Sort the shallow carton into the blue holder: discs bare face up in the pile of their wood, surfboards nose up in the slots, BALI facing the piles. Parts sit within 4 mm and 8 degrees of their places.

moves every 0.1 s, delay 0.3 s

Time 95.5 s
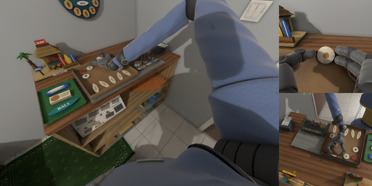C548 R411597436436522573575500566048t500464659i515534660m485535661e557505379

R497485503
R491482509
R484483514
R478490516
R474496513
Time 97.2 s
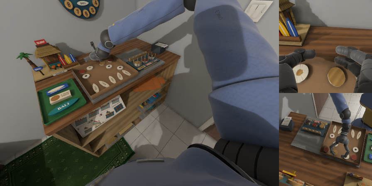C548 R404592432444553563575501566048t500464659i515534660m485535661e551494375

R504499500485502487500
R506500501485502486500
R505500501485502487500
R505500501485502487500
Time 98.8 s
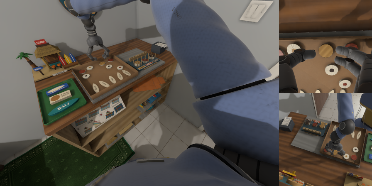C548 R415596432499600500581500559048t500464659i515534660m485535661e503490364

R501504498
R501508498
R501513498
R501515498
R501514498
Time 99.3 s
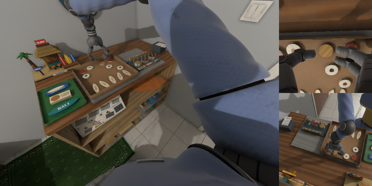C548 R416597432500600500581500559048t500464659i515534660m485535661e504491364

R500510499500500500500
hold
hold
R500499499
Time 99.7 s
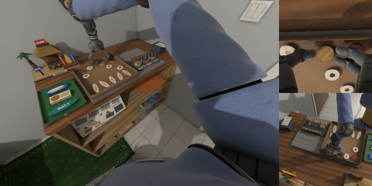C548 R416603432500600500581500559048t500464659i515534660m485535661e505493366

hold
hold
hold
Rt500504500i500495500m500495500
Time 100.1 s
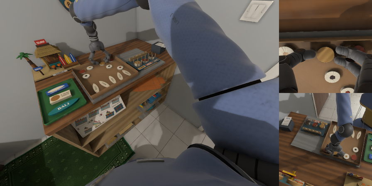C548 R416604432500600500581500559048t500464659i515534660m485535661e505494366

hold
Ri500495500
Ri500499500
Rt500504499i500499499m500498499
Rt500505498i500498499m500496498
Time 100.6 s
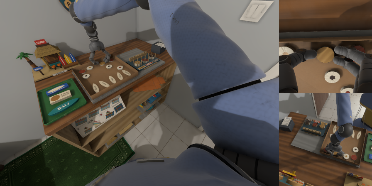C548 R416604432500600500581500559040t500467659i515530660m485531661e505494366

R499495499t500504498i500499499m500497498
R499488499t500504499i500499500m500496498
R501477498m500495498
R504465497500502500500
R514461497500506500500i500499500m500494498
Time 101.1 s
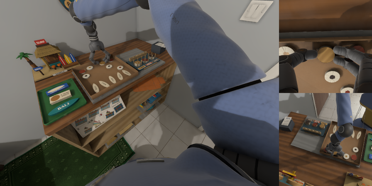C548 R416602432500600500581500559039t500469658i515528659m485532661e504493366

R528467497500511500500
R540478496499516500500t500504498
R548490495499519500500t500505498i500499499m500493498
R550497495499520500500e548490506
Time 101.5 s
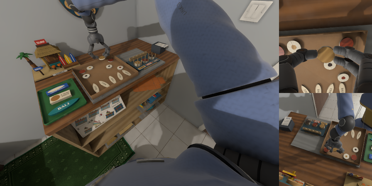C548 R422588432500600501586500552038t500469659i515528659m485532661e512484364

R551498495499520500500t500506498i500498499m500492497e546486501
R551498494499521499500
R551498494500521499500
R550500494499520500500
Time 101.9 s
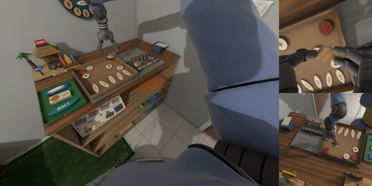C548 R441586430499600500596501528038t500469659i515527659m485532661e528480366

R551500494499520500500
R551499494499520500500e544496496
R549498494500519499500e538489490
R546499494500517499500e537494492
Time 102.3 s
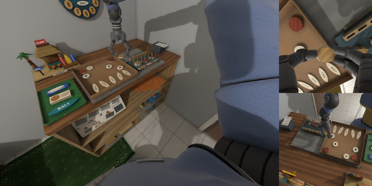C548 R466586427499600500600501493038t500469659i515527659m485532661e557479367

R540504494499512500500e535504497
R533506496499507500500
R523506497
R512503498
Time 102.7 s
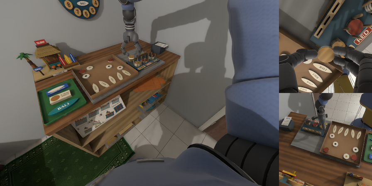C548 R486587425499600500595501469038t500469659i515527659m485532661e575476363

R504500498500500499500
hold
hold
hold
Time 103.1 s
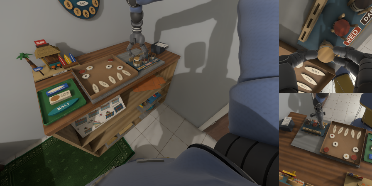C548 R493589424499600500594501467038t500469659i515527659m485532661e581477362

R499501498500498500500
R499504498500497500500
R499508498
R499512499500499500500
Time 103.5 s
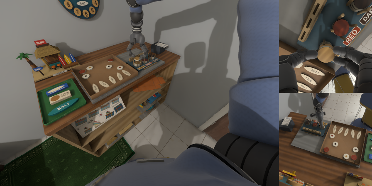C548 R493589424500600500595500468038t500469659i515527659m485532661e581477362

R500514499
R500512499
hold
R499500498i500499500
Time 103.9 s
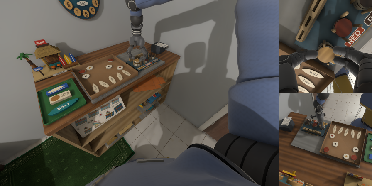C548 R493594424500600500595500470038t500469659i515527659m485532661e581480364

Rt500505498m500493498
R499499499t500504498i500500501
Rm500495498
Rt500501500i500499500m500498500
Rt500499500i500501499m500501500
Rt500497500i500502499m500502500
Rt500496500i500504500m500504502
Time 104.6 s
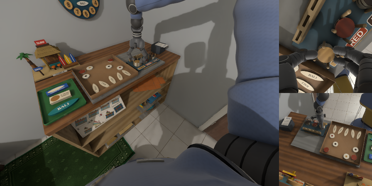C548 R493596424500600500595500470038t500469659i515527660m485532661e581481364

Rt500496500i500504500m500504503
Ri500503500m500502501
Ri500503501m500499498
Ri500503501
hold
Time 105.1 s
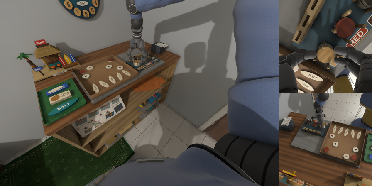C548 R493596424500600500595500470046t500465659i515531659m485536663e581481364

hold
R499492499
R498485499
R492477498500499500500
R483474497
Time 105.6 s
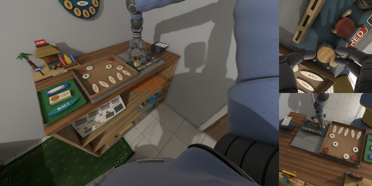C548 R493595424500600500595500470047t500464659i515534660m485534660e581480364

R468484496501497499500e471491501
R456498495500496499500e460498506
R450505496500496500500e456504509
R450506496500496500500
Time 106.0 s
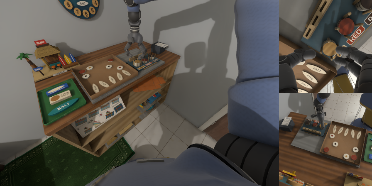C548 R485587424500600500596500472047t500464659i515534660m485535660e574476363

R449505495500495500500
R448506494501495501500
R450506495501496501500
R451506495501496500500
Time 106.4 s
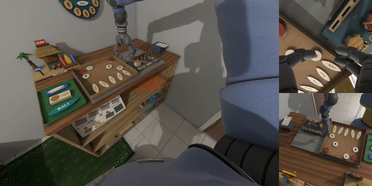C548 R464590422501600499598499478047t500464659i515534660m485535660e555477366

R455508496500497500500
R461510496500498501500
R472509497
R482506497
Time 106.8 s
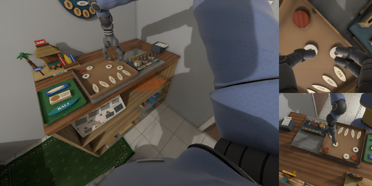C548 R443593421501600500599499484047t500464659i515534660m485535660e536481368

R491502498
hold
hold
hold
